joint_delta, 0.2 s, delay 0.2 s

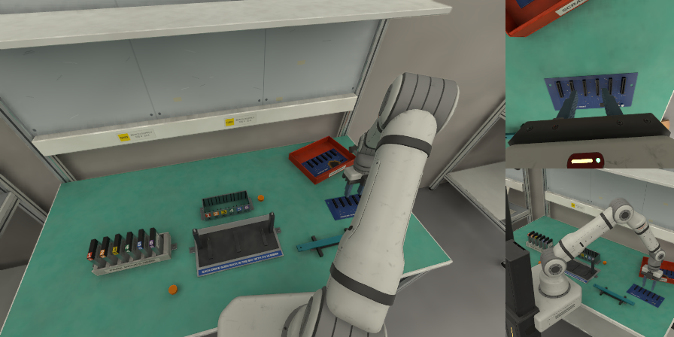R joints 28 48 96 -6 41 -34, 536 -273 51, -11 -2 -99, 17 -98 0, 45. Torso joints 564. Base. Camera 3 146 775, 68 -4 -73, -5 -100 0

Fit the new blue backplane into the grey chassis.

R509496522489486513500
